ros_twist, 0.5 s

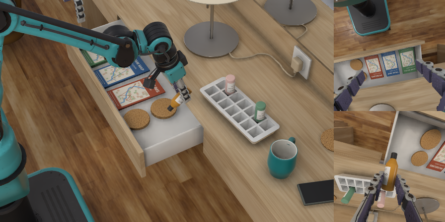R 587 -256 915, 28 3 -96, -5 100 2, 28. L 426 169 995, 0 0 -100, 0 100 0, 116. Camera 57 -1265 2079, 29 61 -74, 89 -46 -4

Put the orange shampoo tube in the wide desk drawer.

right_twist: {linear: {x: -0.085, y: 0.057, z: -0.082}, angular: {x: -0.05, y: 0.69, z: -0.05}}
right_gripper: {position: 0.024}
left_twist: {linear: {x: 0.000, y: 0.001, z: 0.000}, angular: {x: 0.00, y: 0.00, z: 0.00}}
left_gripper: {position: 0.116}
